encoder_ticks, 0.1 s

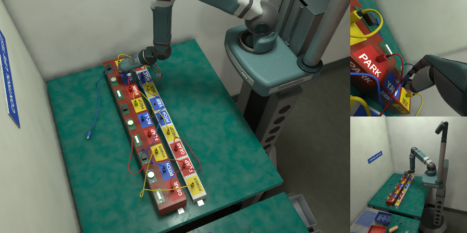R joints 29 57 121 -55 -31, 522 -262 110, 19 -46 -87, 96 -7 25, 1, tips 15 36 124, 16 58 125, 6 45 63. Torso joints 783. Base. Camera 689 729 1226, -21 -51 -83, -92 38 0
2380,2691,3428,1422,1700,1,15,36,124,16,58,125,6,45,63,783,0,0,2048

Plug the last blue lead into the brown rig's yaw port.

2385,2680,3417,1479,1759,0,17,49,120,18,46,121,6,45,63,783,0,0,2048
